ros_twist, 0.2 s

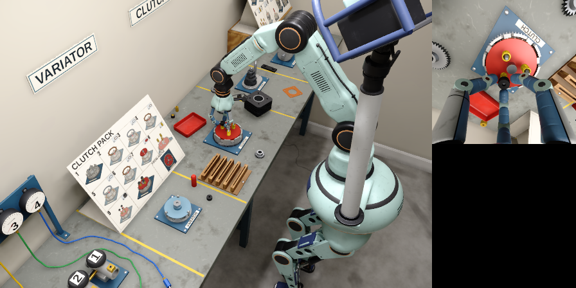R 479 -42 85, -1 -2 -100, -9 100 -2, 26, tips 0 -21 146, 19 11 147, -18 10 146. Base. Camera -38 999 1111, 33 -63 -71, -88 -47 0

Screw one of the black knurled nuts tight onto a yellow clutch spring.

twist: {linear: {x: 0.000, y: 0.000, z: -0.007}, angular: {x: 0.02, y: 0.08, z: 2.22}}
gripper: {position: 0.026}
thumb: {thumb_x: 0.000, thumb_y: 0.000, thumb_z: 0.000}
index: {index_x: 0.000, index_y: 0.000, index_z: 0.000}
middle: {middle_x: 0.000, middle_y: 0.000, middle_z: 0.000}
cmd_vel: {linear: {x: 0.000, y: 0.000}, angular: {z: 0.00}}
